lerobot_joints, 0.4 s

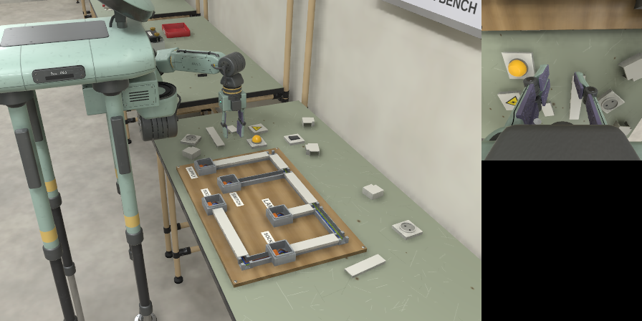R joints -90 97 68 140 -112 -97 36, 497 90 67, 0 -1 -100, -100 -3 0, 42. Torso joints 611. Base. Camera 50 -1383 876, 26 81 -52, 95 -31 0
{"j1.pos": -90.4, "j2.pos": 97.5, "j3.pos": 67.9, "j4.pos": 140.3, "j5.pos": -112.1, "j6.pos": -97.4, "j7.pos": 35.6, "grip.pos": 35, "t1.pos": 611.2, "forward.pos": 0.0, "left.pos": 0.0, "turn_left.pos": 0.0}

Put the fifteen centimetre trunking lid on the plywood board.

{"j1.pos": -107.8, "j2.pos": 97.4, "j3.pos": 70.4, "j4.pos": 140.0, "j5.pos": -109.8, "j6.pos": -96.8, "j7.pos": 53.9, "grip.pos": 35, "t1.pos": 611.9, "forward.pos": -0.2, "left.pos": -0.2, "turn_left.pos": 0.0}
